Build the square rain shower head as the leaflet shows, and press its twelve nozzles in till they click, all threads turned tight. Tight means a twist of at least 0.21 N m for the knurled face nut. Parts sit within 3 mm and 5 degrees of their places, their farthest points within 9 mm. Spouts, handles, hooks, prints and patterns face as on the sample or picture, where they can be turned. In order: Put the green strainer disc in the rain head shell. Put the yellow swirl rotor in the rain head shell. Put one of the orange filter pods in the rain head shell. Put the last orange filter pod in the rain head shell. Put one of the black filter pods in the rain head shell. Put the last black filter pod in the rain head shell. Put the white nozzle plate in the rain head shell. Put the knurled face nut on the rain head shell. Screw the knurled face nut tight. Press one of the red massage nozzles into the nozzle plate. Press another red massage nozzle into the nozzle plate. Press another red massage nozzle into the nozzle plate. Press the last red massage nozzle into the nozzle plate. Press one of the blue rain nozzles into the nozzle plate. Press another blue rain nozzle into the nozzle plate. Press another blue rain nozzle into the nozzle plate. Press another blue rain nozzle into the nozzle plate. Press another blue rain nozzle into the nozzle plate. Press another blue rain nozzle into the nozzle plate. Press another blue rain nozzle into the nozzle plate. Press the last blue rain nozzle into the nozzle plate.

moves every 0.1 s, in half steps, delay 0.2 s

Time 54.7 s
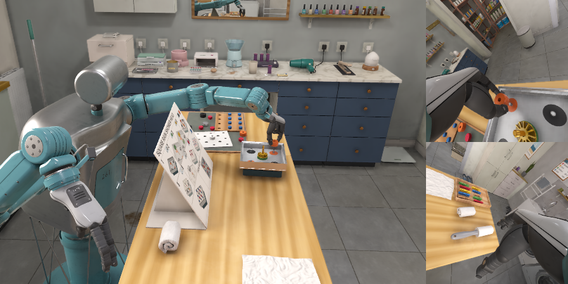C526 R440631393500600500570500428096t515488623i521606624m504606625e370632417 L563667586500600500422500438016t515475624i515432625m506455565e486630616

L501520502
L500516500
L499518498
L500518500
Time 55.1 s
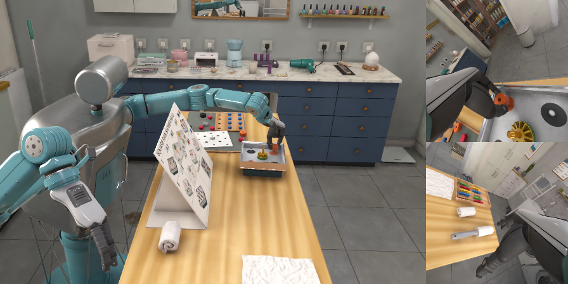C526 R440631393500600500570500428096t515488623i521606624m504606625e370632417 L564671586500600501422500438016t515475624i515432625m506455565e487631616

L500514500
L500510500
L500506500
hold
